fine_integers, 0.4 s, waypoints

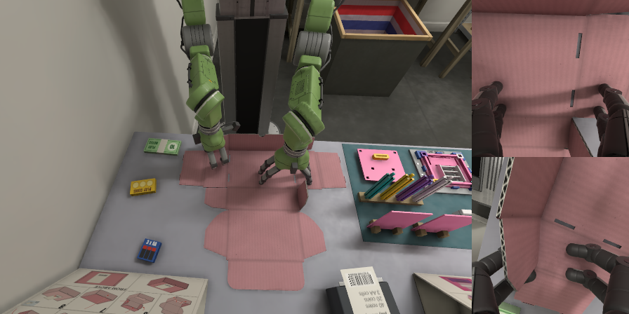R 434 -153 13, 0 0 -100, 94 35 0, 40, tips 18 -29 130, 18 27 130, -18 28 131, -18 -27 130. L 522 72 14, 1 0 -100, 5 100 0, 126, tips 19 75 146, 18 -75 146, -18 -75 147, -18 74 147. Base. Camera 864 -86 661, -55 1 -84, 3 100 -1
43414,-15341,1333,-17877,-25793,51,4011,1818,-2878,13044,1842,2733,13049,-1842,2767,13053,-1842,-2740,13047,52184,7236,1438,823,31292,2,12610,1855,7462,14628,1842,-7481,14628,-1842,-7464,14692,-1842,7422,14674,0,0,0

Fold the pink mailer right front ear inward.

45387,-12096,1327,-9349,-29967,85,3888,1817,-2791,13030,1842,2757,13058,-1842,2831,13054,-1842,-2763,13056,51979,7294,211,868,31381,-130,11826,1755,6862,14827,1842,-7181,14728,-1842,-7443,14688,-1842,7152,14814,12,-10,-7
